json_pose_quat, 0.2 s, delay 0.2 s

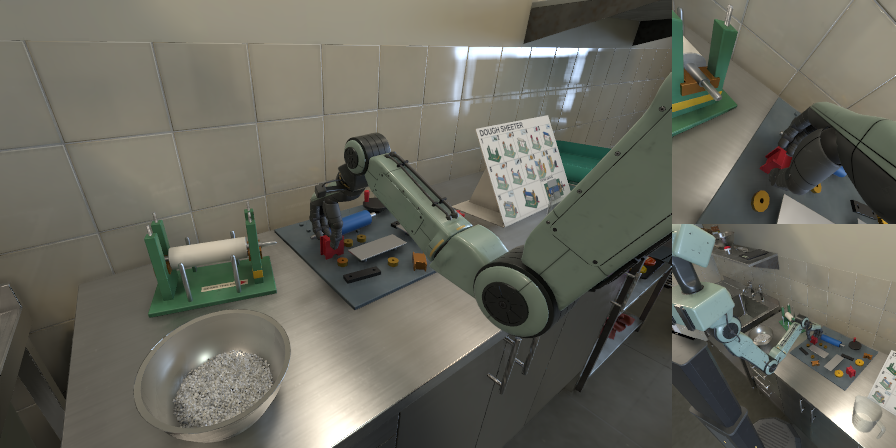R 655 -162 62, 0 0 -100, 93 -36 0, 37, tips 19 28 149, 27 85 150, 5 83 150, -16 85 146. Base. Camera 209 378 448, 55 -71 -45, -79 -61 -2
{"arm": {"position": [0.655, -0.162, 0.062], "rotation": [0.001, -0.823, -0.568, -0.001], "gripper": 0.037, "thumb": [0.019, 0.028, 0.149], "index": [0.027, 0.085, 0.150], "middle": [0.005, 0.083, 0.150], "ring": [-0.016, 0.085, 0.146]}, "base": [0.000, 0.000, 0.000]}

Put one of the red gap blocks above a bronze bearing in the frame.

{"arm": {"gripper": 0.025, "thumb": [0.020, 0.033, 0.148], "index": [0.028, 0.079, 0.150], "middle": [0.005, 0.079, 0.150], "ring": [-0.016, 0.076, 0.146]}}
